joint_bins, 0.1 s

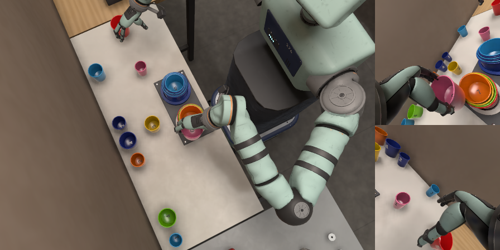R joints 106 96 -104 126 -132 56 -129, 491 -313 142, 0 1 -100, 100 1 0, 81, tips 13 -9 104, 18 88 105, 3 88 105. L joints 80 57 -54 130 91 -105 102, 458 88 175, 0 0 -100, -95 30 0, 65, tips 13 -1 105, 18 -79 106, 4 -79 106. Torso joints 199. Base. Camera 546 258 1050, -9 -20 -98, -90 44 -1

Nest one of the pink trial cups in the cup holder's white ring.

123 131 127 119 131 121 125 255 128 128 128 128 128 128 128 128 128 130 120 125 128 126 127 129 161 128 128 128 128 128 128 128 128 128 128 128 128 128
